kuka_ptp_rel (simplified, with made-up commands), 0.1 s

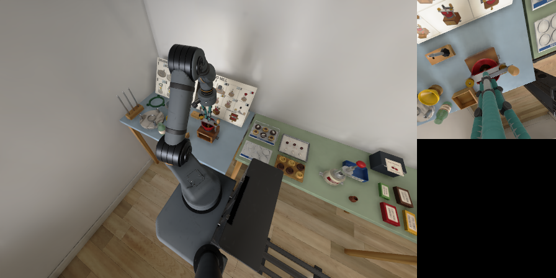R joints 22 58 32 103 -15 49 -21, 271 -437 190, -1 -5 -100, -94 -35 3, 16. Torso joints 874. Camera -28 109 846, 27 -50 -82, -88 -48 0

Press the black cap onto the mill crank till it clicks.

PTP_REL {A1 0.02, A2 0.02, A3 -0.41, A4 0.10, A5 -0.05, A6 0.32, A7 -0.17}
GRIP(0.0)
